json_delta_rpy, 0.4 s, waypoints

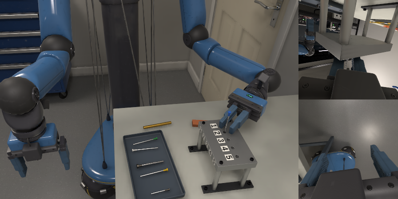R 571 -283 77, 0 0 -100, 0 -100 0, 94. L 575 203 129, 53 -82 -20, 84 54 1, 20. Camera 1004 -116 595, -77 18 -61, 21 98 1

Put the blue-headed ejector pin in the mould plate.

{"right": {"position": {"x": 0.2, "y": 0.4, "z": 0.0}}, "left": {"position": {"x": -11.0, "y": -23.8, "z": 13.7}, "rotation": {"roll": 7.1, "pitch": 4.2, "yaw": -3.2}}}
